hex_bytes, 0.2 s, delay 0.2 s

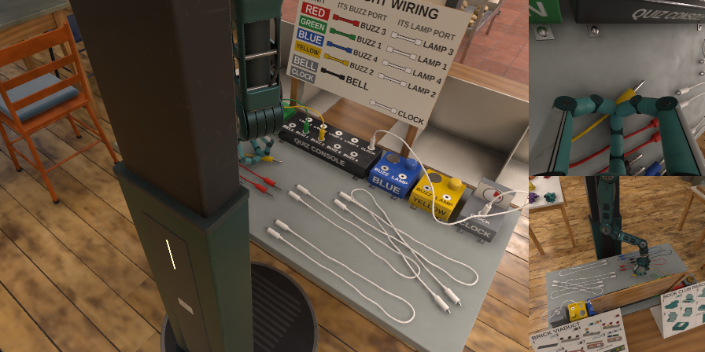R -3 776 858, 49 85 -16, 14 -26 -96, 2, tips 0 -10 136, 7 4 132, -9 5 136. Base. Camera 781, 0 70 71, 100 -1 0

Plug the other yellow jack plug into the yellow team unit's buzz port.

83081C7A6800800800FFF8008107F67EF7F17F58137F37EF800800800
